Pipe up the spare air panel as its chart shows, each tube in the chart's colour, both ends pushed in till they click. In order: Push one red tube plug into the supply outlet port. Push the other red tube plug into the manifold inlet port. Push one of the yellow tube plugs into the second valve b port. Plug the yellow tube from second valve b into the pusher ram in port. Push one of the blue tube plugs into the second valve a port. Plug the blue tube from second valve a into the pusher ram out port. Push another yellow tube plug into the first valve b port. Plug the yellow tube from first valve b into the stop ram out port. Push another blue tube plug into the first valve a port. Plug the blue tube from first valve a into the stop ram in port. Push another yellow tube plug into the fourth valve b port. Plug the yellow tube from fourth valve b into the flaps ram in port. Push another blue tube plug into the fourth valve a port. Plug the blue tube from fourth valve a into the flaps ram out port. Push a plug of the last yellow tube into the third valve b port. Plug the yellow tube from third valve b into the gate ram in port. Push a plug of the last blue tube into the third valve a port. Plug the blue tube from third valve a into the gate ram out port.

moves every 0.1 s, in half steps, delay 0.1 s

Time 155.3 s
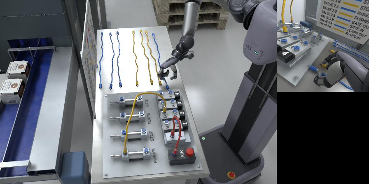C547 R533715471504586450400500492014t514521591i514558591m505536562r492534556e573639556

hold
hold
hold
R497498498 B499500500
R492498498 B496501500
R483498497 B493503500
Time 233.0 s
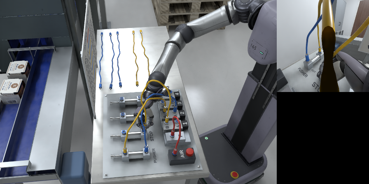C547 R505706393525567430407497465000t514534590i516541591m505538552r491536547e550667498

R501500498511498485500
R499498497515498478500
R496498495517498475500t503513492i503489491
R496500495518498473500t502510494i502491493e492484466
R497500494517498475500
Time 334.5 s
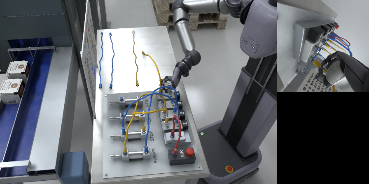C547 R520701446407537495505500400001t515529589i516548591m505537560r492534553e551657541

R503504495m500500497r500500498
R501510498t500504499i500496498r500500498
R502514501m500500497r500500498
R502516501t501505499i501495498r500500498
R502520501t502506498i501494497m500500498r500500498e506512501
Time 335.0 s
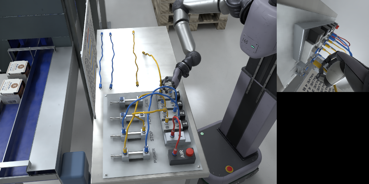C547 R520701446407536495505500400000t513529589i515547591m505537556r492534550e551658540

R501522503t502507498i501493497m500500498r500501498
R499524502t503508497i502492496
R499522502t503509496m500501498r500501499
R499518502i502491495r500501499
hold
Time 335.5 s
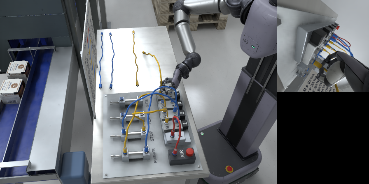C547 R520703446407536495505499400000t512530590i517548592m505537553r492535548e552659540

Rr500501499
hold
hold
hold
hold
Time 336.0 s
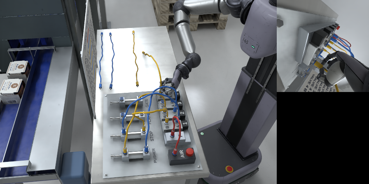C547 R520704446407536495505499400000t511530590i517548592m505538553r492536547e552659540

hold
hold
R500506500
R501500498
R501496498
R501494498
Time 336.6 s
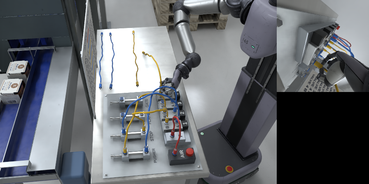C547 R520703446407537495505500400000t513530590i517548592m505538553r492536547e552659540

R501494498
hold
hold
hold
hold
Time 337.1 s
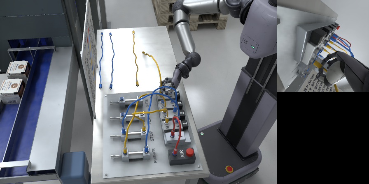C547 R520703446407537495505500400001t514530590i517548592m505538553r492536547e551659540

hold
hold
R503498499
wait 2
R503500499t501507496i500492495m500500501
R504502498t500501499i499498498m500499504r500499503
R504504498t500494500i499507500m500499507r500500506
Rt500491501i499510500m500501506r500498508
R503504499t500491502i498511501m500500505
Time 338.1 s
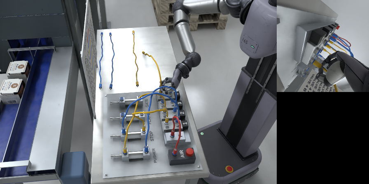C547 R520703446407537495505500400004t514527590i515551591m505536558r492535551e551659540

R507498500t500495500i499506500m500500504
R522488501i499502500
R538478501t500500499
R547478506i500499500
R545486514
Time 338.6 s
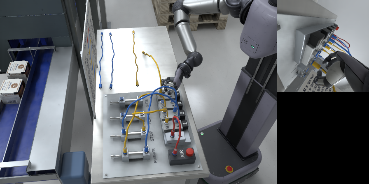C547 R524701446407537495505500400014t514520590i514558591m505537563r492534555e552659541

R527504534e522498531
R505522556
R493532588
R489532611500502500500
R493530625498504496500
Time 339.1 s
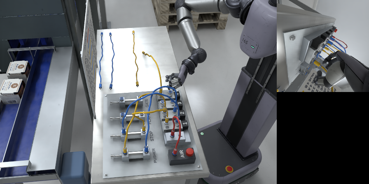C547 R527704456407537495505500400014t514521590i514558591m505537563r492534555e558655551

R495526622495510493500
R497520602489518487500
R494514582486526480500
R494512566482532476500
R495510562480534475500
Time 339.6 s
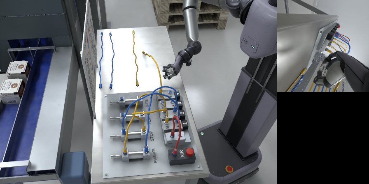C547 R526708478410544502494494400014t514521590i514558591m505537563r492534555e568646562

R496508560478536474500
R496508560478536474500
R494508559478536474500
R491506560480536475500
R491506560480536475500
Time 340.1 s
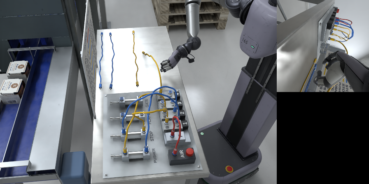C547 R525711491422561515468483407014t514521590i514558591m505537563r492534555e572640566

R489504559480534475500
R488504560478534474500
R486502561478536474500
R486502561479536472500
R483500562479536472500
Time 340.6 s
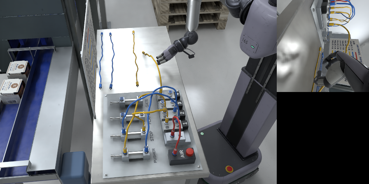C547 R523713504440577522443478420014t514521590i514558591m505537563r492534555e578635569

R480498560479534472500e528464511
R477496560478534474500
R473492558480536475500
R470488557480536475500
R466482552478536474500
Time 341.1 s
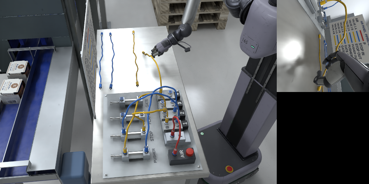C547 R519713516461590522422481440014t514521590i514558591m505537563r492534555e583629571

R460478549478536474500
R456474544478536474500
R454474540478534474500
R452478539478534474500
R453486538480534475500
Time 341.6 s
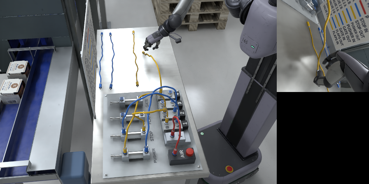C547 R511709526484597515407490464014t514521590i514558591m505537563r492534555e584626571

R461506531482530478500
R474524522485524482500
R486526513
hold
hold
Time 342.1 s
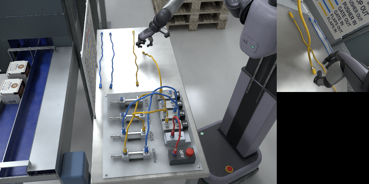C547 R505711531498600506402500481014t514521590i514558591m505537563r492534555e581628570

hold
R501500498
hold
hold
hold
R499500497
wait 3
R498512499500498500500t500501500
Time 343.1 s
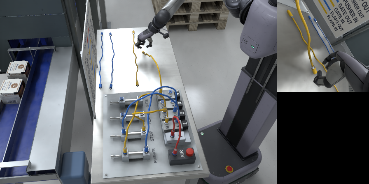C547 R505712531499600506402500481014t514521590i514558591m505537563r492534555e581628570

R497526501500496500500t500503499i500497499m500500499
R497540501t500502500i500498500m499500500
R497544501498496499500t500503499i500497499m500500499
R499542502t500501501i500500501m500500501
R500534500t500502500i500498500m500500499
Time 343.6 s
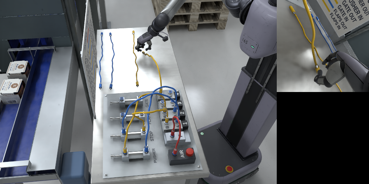C547 R504719531499600505402500479010t514524590i515555591m505537562r492534555e578631569

Rt500499501i500500501m500500501
R501510498t500499500
Ri500501500
hold
hold
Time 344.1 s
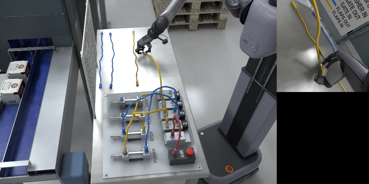C547 R504722532499600505402500479011t514523590i515556592m505537563r492534555e577632568

hold
Rt500505500i500495500
hold
Ri501495500
Ri501495500
Ri501495500
Rt500499499i500498498m500500499
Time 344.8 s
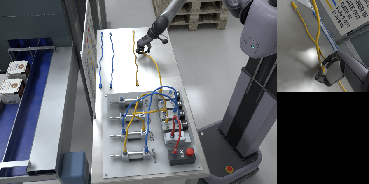C547 R504722532499600505402500479003t514527591i515550592m505537563r492534555e577632568

Rt501505496i501494495m500500497r500500498
Rt502511494i502490493
Rt502513494i502489494m500500497r500500497
Rt502514494i502488494m500500497
Ri501487493r500500498
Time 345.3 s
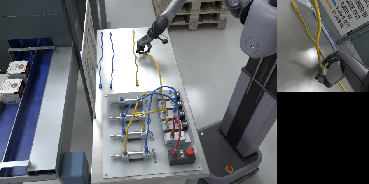C547 R504722532499600505402500479002t514528589i518548591m505537559r492534553e577632568

Rm500500497r500500498
Ri501486492r500500498
hold
Rt503514493m500500498r500500498
R501496498
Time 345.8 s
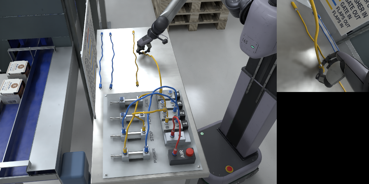C547 R504722532499600505402500479002t514528590i516548592m505537556r492534550e577632568

R500482496
R499466490m500501498r500501498
R495456472496500500500
R490456448488500497500
R483464417480498495500
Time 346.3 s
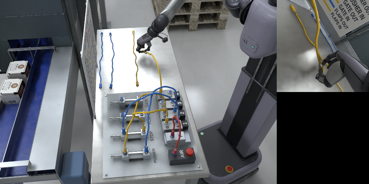C547 R504717529499600504402500479002t514528590i516548592m505538553r492535547e578631569

R476474389472498493500t503514492r500501499
R470484372468498491500
R467486365464498491500
R466488363463498492500
R463486363461498491500
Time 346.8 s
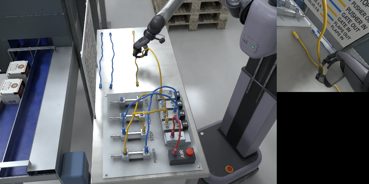C547 R499713507505599484403501477003t514528590i516548592m505538553r492536546e569638564

R461484362461498491500e443556451
R460482364463498492500
R460482364463498492500
R459478366463500492500
R457474367463500492500
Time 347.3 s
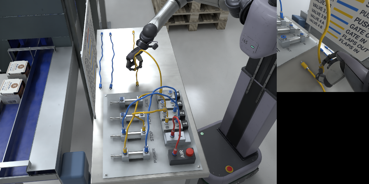C547 R491709479511591459403501476002t514528590i516548592m505538553r492536546e558649553

R454472367463498492500
R453468369462498494500e453544418
R452466371462498494500e457544411
R460468369462498494500
R468472366462500494500
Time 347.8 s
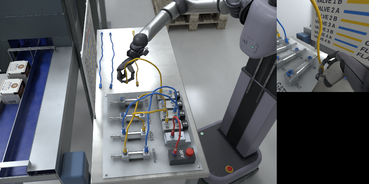C547 R482703452517576437403500474002t514528590i516548592m505538553r492536546e548657536

R484482364462500494500
R494492365465500493500
R504500376469500494500
R507506391474502497500
R508516417
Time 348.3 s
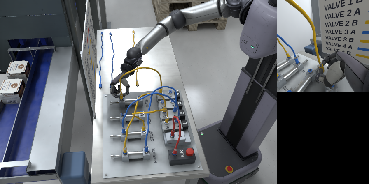C547 R479700425521558421404499474003t514528590i516548592m505538553r492536546e545665517

R506522441491502499500
R505520468
hold
R503504495
Rt504514493i502486490
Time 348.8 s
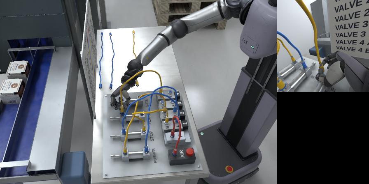C547 R480704415520553418403498475003t514528590i516548592m505538553r492536546e545668510

hold
hold
hold
hold
R503496499
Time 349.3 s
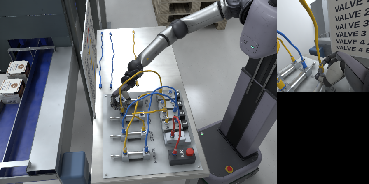C547 R480704415520553418403498475003t516527591i516548592m505538553r492536546e545668510

hold
hold
hold
hold
hold
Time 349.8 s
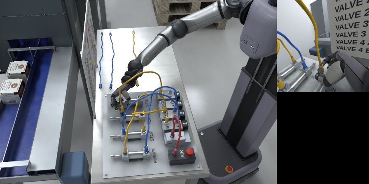C547 R480703415520553418403498475003t516527591i516548592m505538553r492536546e545668510

hold
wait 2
R504506500500500504500
R506514501500500507500
R507516500
R505512499
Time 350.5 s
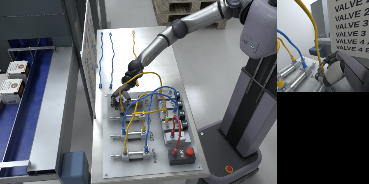C547 R481705415519553418403496475003t516527591i516548592m505538553r492536546e546669510

R503512499
R503512499
R503516499
R504520500t500513493i502488493r500501500
Rt499514493i502487492
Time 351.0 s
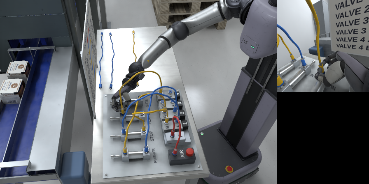C547 R481707415518553417403494475002t517528590i516548592m505538553r492536546e547671509

R506514501
hold
hold
hold
hold
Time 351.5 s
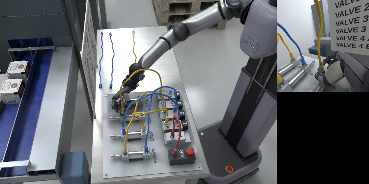C547 R481708415518553417403494475002t517528590i516548592m505538553r492537546e547671508

hold
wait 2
R504504500t499507497i501492496
R503500499500500500500t500501500i500499500
Rt500499500i500501500
R504498498t500497500i500502500
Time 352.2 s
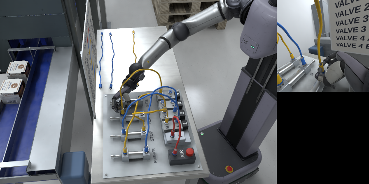C547 R481708415518553417403494475003t517528590i516549592m505538553r492537546e547671509

R504490498501500498500t500496500i500504500
R505482496501500494500t500496500
R504474498502500492500t500499500
R505472499503500490500t499500500i499502499m500499503r500499503
Rm500500505r500499504
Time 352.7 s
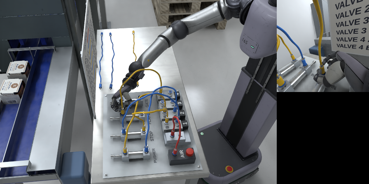C547 R481705415520553418403498475008t517524590i515553592m505538553r492536547e546668510

Rt498500500m500500505r500499504
R503494499m500500505r500499505
Rm500499504r500499504
Rm500499504r500499504
hold
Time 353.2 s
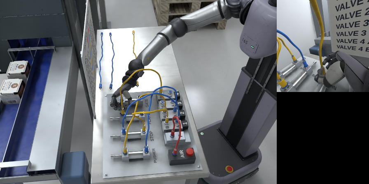C547 R481703415521554418403500475008t515524590i515555591m505536562r492534555e545667511

hold
Rt500505500i501496500
R500498500498500499500
Ri500496500
Ri500496500
Ri500496500
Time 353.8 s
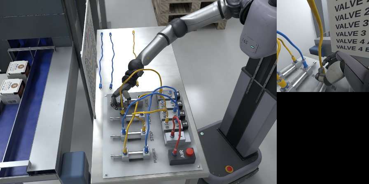C547 R481703415522553418403500475002t515529590i515550591m505536562r492534555e545667511

Rt500496500i501495500
Rt500498500i500499500
Rt500503498i500497498m500500499
R502500497t500508497i501495497m500500497r500500498
R501500494t501510496i502492496
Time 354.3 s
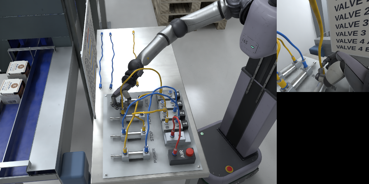C547 R481703415522553418403500475000t515529590i516547591m505536561r492534555e545667510

R500504496m500500497r500500498
R502508497i501492496m500500497r500500498
R501512498r500500498
R503518499m500500497r500500498
R502522501t500508497r500500498
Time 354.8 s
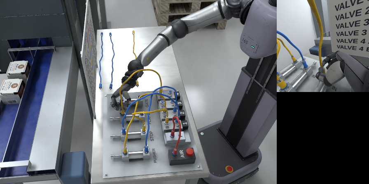C547 R481704415521552417403500475000t515530589i516546591m505536557r492534551e545668509

R503528502
R503530502m500500498r500500498
R502530501
R502528501
Rm500501499r500501498
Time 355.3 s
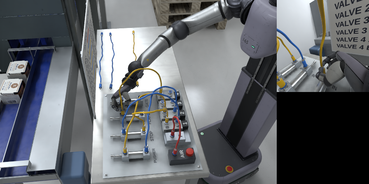C547 R481705415521552417403499475000t516530589i516546591m505536554r492534549e546669508

hold
hold
R503512502
R503500499
R503494499
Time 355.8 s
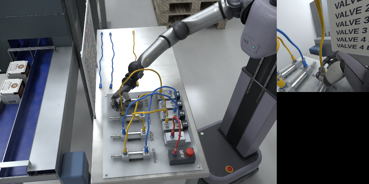C547 R481705415521552418403499475000t516531589i516547591m505537553r492535547e546669508

R503490499
hold
Rt500507497i501493496m500501499r500501499
R503494499t500504498i501495497
Rt500503499i501496498r500501500
Rm500499501r500500501
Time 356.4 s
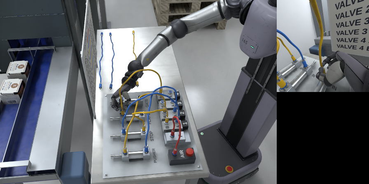C547 R481704415522553418403500475000t515530590i516547592m505538553r492536547e545668510

hold
Ri500495498
hold
R504494498t501505498i501495497
hold
Ri501494497
Rm500501499r500500499
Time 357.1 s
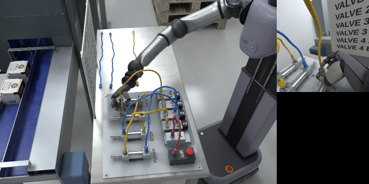C547 R481704415522553418403500475000t514530590i516547592m505537554r492536548e545668510

Rt501506498
hold
Rt501506497
Rt501505498i501495497m500500501r500500501
R503500499t501499499i500501498m500499504r500499504
Rt500493500i499509499m500498507r500498506
